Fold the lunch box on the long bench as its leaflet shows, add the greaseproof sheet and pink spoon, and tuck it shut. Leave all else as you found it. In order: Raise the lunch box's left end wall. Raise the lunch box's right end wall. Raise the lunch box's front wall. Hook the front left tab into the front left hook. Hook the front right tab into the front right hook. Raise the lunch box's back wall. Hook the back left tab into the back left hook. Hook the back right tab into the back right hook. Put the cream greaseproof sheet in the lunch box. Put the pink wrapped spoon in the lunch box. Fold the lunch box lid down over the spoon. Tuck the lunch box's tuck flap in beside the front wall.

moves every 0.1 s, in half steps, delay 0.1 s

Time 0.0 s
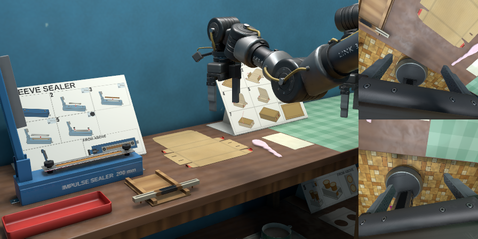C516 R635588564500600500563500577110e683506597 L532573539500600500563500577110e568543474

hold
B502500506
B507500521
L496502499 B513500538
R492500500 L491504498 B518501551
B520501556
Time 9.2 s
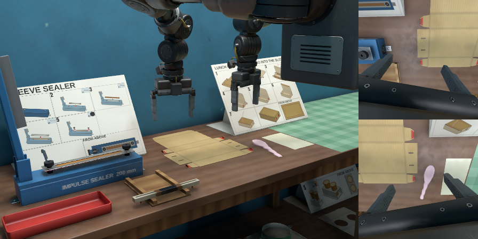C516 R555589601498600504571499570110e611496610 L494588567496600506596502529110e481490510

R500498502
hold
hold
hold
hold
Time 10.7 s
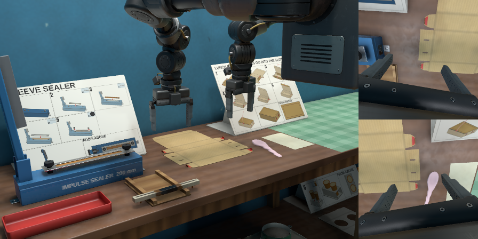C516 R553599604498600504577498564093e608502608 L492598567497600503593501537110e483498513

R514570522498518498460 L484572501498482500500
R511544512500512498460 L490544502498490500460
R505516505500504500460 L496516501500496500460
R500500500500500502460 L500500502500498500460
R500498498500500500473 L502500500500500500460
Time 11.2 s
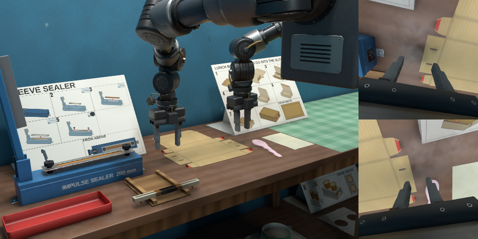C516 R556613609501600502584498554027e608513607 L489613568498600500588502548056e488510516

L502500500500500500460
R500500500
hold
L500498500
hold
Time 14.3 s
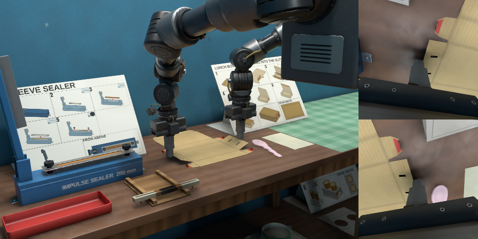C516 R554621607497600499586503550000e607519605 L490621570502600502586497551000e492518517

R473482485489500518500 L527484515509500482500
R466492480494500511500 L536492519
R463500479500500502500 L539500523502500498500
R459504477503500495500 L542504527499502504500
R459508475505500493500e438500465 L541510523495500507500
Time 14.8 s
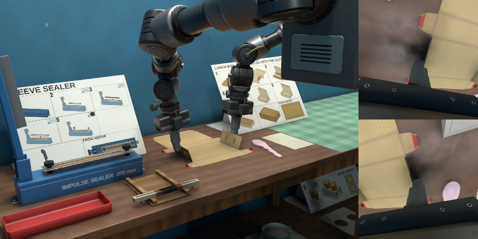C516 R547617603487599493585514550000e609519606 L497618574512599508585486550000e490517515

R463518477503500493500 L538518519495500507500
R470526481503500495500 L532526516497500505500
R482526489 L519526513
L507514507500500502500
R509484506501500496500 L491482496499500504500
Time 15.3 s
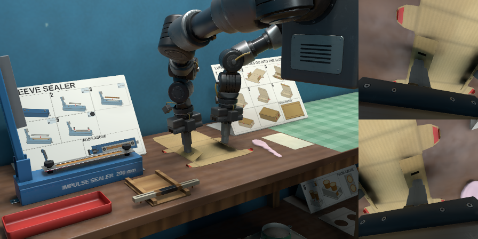C516 R538622598492600496586509551000e596522597 L506622579508600504586491550000e502522522

R523454514505500493535 L479452486495500507535
R527438515506500491500 L472438483494500511500
R525442513506500489500 L477442484494500511500
R514464508 L488464492
R505486503 L493486497498500502500
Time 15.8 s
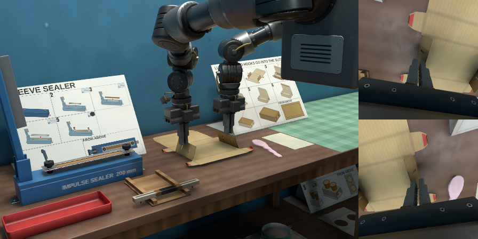C516 R543612601498600499586502551013e598514600 L501612576501600501586499550012e497514522

hold
hold
R500500500502500500500
hold
hold
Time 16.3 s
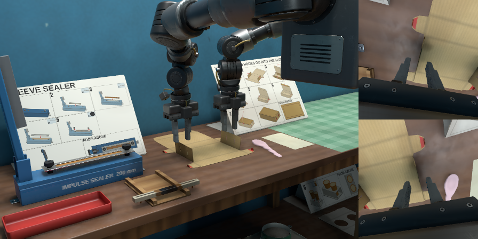C516 R544610601500600500586500551035e598513601 L500611576500600500586500550035e496513522

hold
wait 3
R502500500
hold
hold
hold
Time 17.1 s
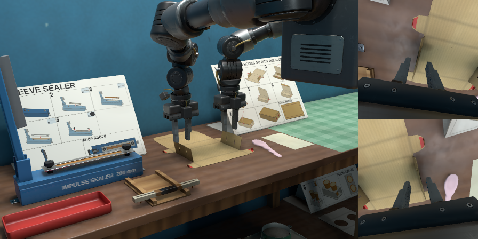C516 R544610601500600501586500551035e598513601 L500611576500600500586500550035e497513522

L504530497
L509558496498498500491
L512556498
L507532503500500500465
L502514502
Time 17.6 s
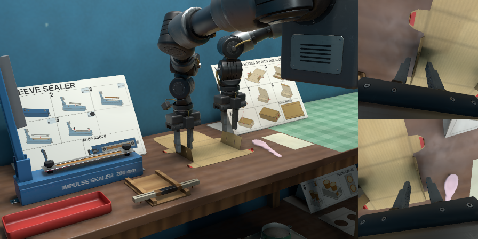C516 R544611602500600501586500551035e598513601 L502620576500600499586500551028e501519523

hold
hold
R500496500498496502515 Le496492499
R503484504498480519500e547482534 L500498498507500503500
R505468505499464535500 L501494496514500508500
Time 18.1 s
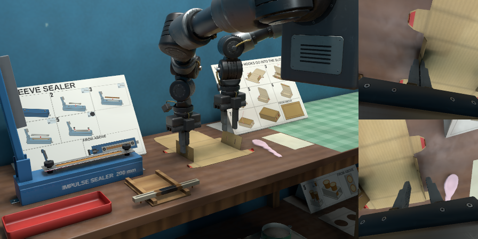C516 R543610601498600500585502553035e598513601 L502621576500600500586500551001e502520523

R505456507499454545500 L504488491523500514500
R503452506497450549500 L508484486530500519500
R500454510497450549500 L505482485536500519500
R496454513497452547500 L505484483539500521500
R494456513497452547500 L507486482537500521500e457516455
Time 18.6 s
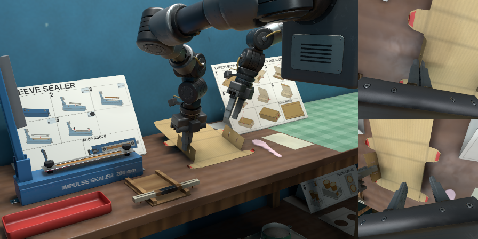C516 R544599604461591489550531581050e625509614 L503617573486596524586500551001e488516514

R495456517497450547500 L510486480536500519500e467530457
R494458522497450549500 L510488480536500519500e470542453
R490458524497452549500 L510488480537500521500e475558446
R488462525499452547500 L508490478537500521500e482556449
R487464525499452547500 L510490478537500523500e488530472
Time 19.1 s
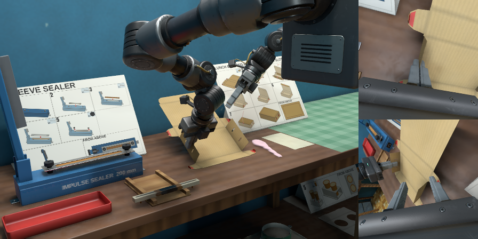C516 R543588608437569465496543590050e642511617 L506613568469580552586500551001e479524502

R487468527497452547500 L512492477537500521500
R488474525496454544500 L510494478532500520500
R493484518499470529500 L503498483521500512500
hold
hold
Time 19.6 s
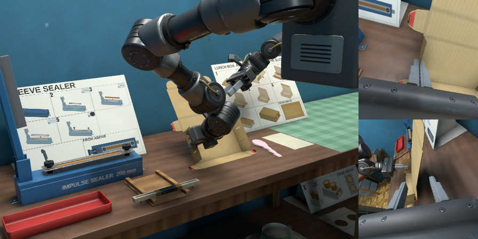C516 R540582614434546441452534581050e634516615 L508611563459559569586499551001e480523504

hold
hold
R476506482496500499490
R456514464491500496460 L498502502498500502500
R453514456484500491460
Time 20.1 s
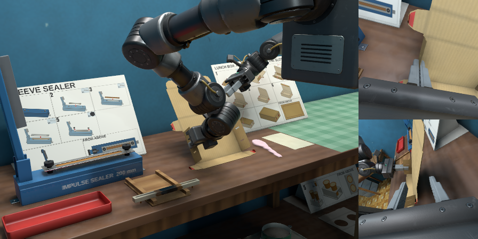C516 R537582612434545440452536580046e633517615 L508611563459559569586499552001e481523505

R465510468481500487470 L496504501
R480508483493500493500 L497506505493500495500
R493510497508500500500 L496508511482500491500
R499514504522498506500 L492510514473500485500
R497518505530496508500 L491514516468502482500e493544465
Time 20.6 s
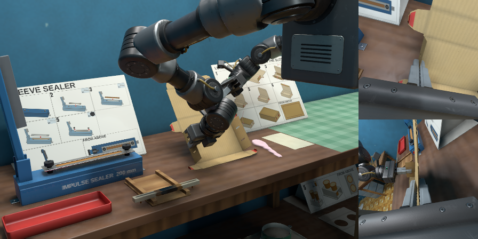C516 R531586607436546438454542578008e625520612 L507611565461566564586500552001e477527499

R497526505532496510500 L487516515466500480500e508516500
R499532504530498508497 L489518516466500480500e514496522
R499534504528500509500 L489518516465498478500e518488531
R500534500528498509506e511496502 L491520514463498479500
R501538496530498506500 L490520512463500479500
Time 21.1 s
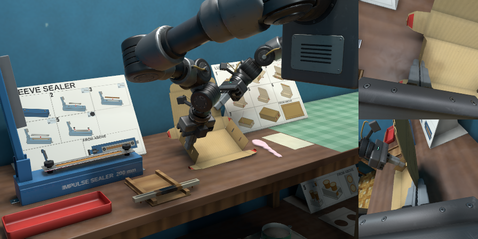C516 R530593607433555450450515585002e627519613 L505614568476589540586500551001e479531498

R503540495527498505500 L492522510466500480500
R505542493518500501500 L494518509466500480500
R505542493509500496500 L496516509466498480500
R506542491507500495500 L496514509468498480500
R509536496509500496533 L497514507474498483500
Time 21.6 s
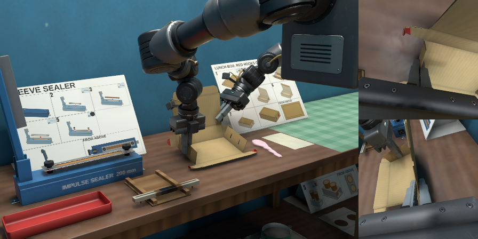C516 R531603606433562460449500586007e628521612 L503620571494599509586500551001e488528510

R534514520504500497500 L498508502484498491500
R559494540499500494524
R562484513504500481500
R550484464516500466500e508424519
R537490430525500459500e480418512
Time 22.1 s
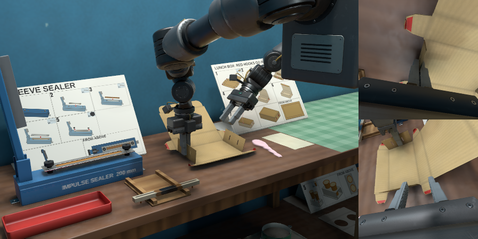C516 R542605609439570463449501586046e633519614 L503621571500600499586500551001e497528517

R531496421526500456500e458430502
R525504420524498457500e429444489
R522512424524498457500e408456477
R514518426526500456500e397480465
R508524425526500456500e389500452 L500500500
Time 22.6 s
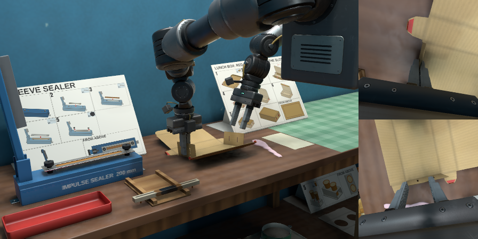C516 R550606590470594482449501586046e621502614 L503621571500600500586500552001e497528517

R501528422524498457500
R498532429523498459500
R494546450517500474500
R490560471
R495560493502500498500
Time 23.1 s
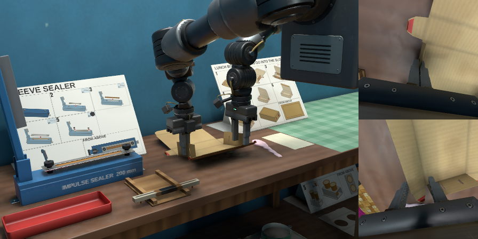C516 R549615574500600500449500586046e593506598 L502621571500600500586500552001e497528517

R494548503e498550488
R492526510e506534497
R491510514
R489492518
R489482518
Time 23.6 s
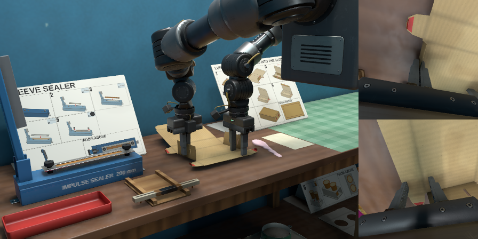C516 R548623575500600500448501586046e591515595 L503621571499600501586500552001e496528516

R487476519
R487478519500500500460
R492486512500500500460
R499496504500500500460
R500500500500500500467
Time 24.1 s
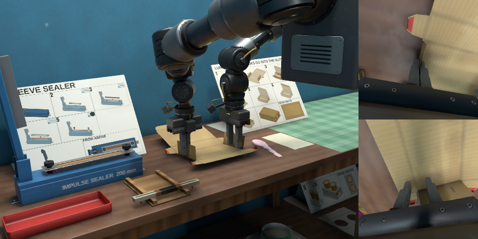C516 R545618579500600500448501586026e591512596 L503621571500600500586500552001e496528517

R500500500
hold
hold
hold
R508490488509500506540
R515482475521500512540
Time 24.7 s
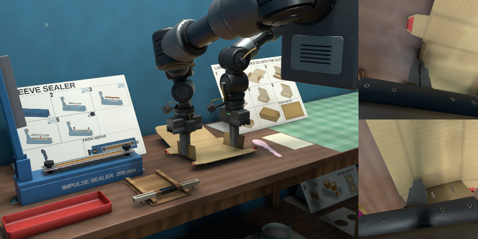C516 R545618579500600500448501586000e591512596 L503621571500600500586500552001e496528517

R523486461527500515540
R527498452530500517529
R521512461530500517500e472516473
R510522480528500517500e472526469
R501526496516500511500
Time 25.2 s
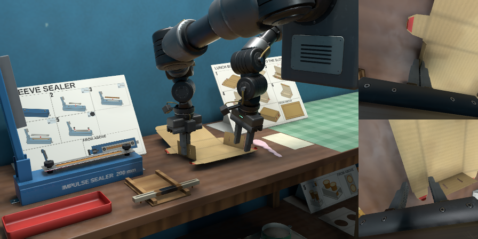C516 R550617571487597522450475583045e589512594 L503621571500600500586500552001e497528517

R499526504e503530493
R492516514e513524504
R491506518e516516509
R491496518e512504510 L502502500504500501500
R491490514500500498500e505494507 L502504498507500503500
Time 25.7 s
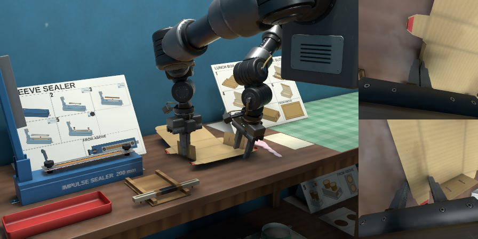C516 R549622572482594529452466581045e589518592 L503621571500600500586500552001e497528517

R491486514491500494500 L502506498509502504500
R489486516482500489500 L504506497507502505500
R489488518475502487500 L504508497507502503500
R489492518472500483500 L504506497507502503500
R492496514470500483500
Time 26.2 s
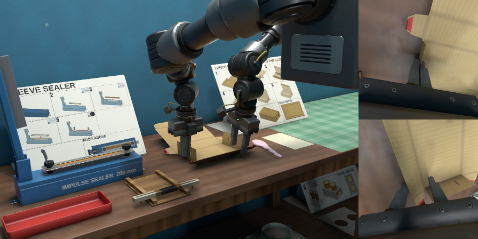C516 R547619576490598518450479584046e592515596 L503622571496600506585500553001e493530513

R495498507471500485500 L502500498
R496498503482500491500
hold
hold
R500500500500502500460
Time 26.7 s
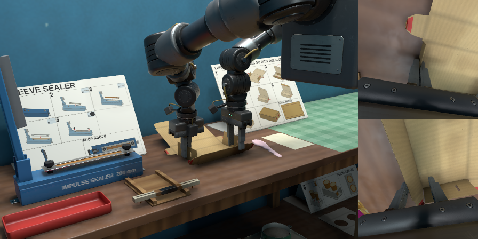C516 R546619578500600500448500586046e593515597 L503623571495600508585500553001e492530512

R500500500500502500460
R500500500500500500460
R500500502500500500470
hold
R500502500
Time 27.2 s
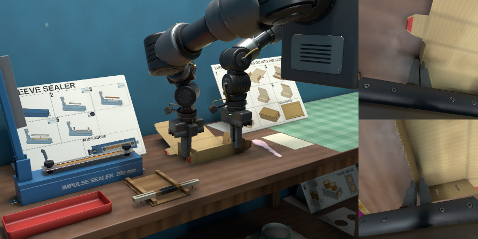C516 R546618577500600499449501586003e593515597 L503623571495600508585500552001e492530512

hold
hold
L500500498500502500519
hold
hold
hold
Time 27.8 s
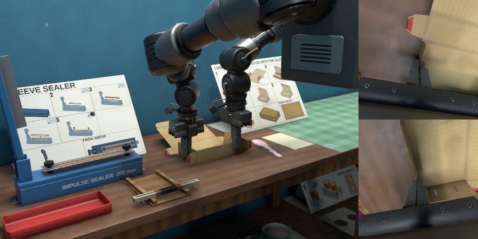C516 R546618577500600499448501586000e593515597 L503623571496600508586500552002e491530512

hold
hold
L500476498496512499530
L500434490485534495500e493446518
L501420484482560493500e488422523
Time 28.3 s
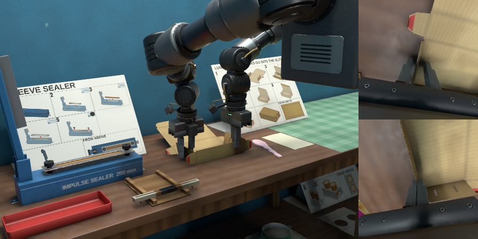C516 R546618578500600500449500586000e593515597 L503621571496600507587500549034e491529512

L500446480489584496500e482430512
L497478476496598499500
L495494474498604498500
L497498472498604498500
L497502472500604500500
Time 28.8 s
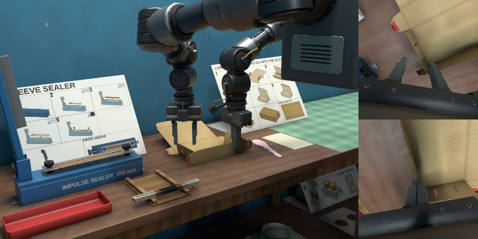C516 R546618578500600500449500586000e593515597 L503610565500600500597500477050e486515513

L499502474500604500500
L499504474500602500500
L499506474500592500500
L497506474500572500500
L498524480498546500500
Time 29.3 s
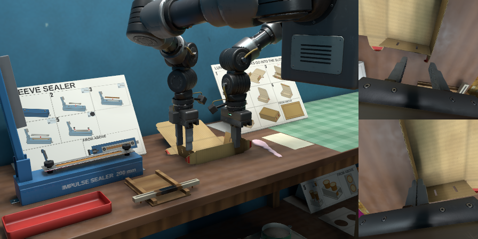C516 R546618578500600500449500586000e593515597 L502611558500600500542500409050e482510510

L500554490498520500500
L507562503
L517538515
L517512523
L505502527502498500500
